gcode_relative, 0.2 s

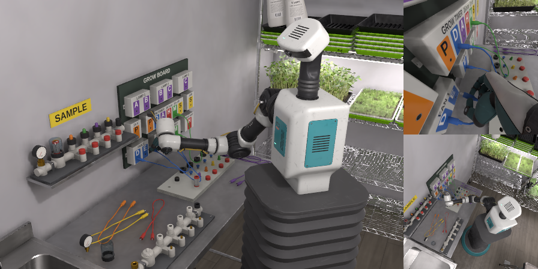R 404 -576 141, 53 -31 -79, -71 -67 -22, 1, tips 18 35 106, 19 56 108, 6 46 62, -10 44 55, -22 43 50. Base. Camera 602 1132 975, -22 -89 -40, -97 24 0

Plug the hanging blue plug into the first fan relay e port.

G91 G1 X1.6 Y1.0 Z-21.1 A1.7 B1.7 C0.1 S0.2
M100 (thumb) 1.2 5.0 -4.1
M100 (index) 1.8 -4.0 -4.0
M100 (little) 0.6 -1.0 0.9
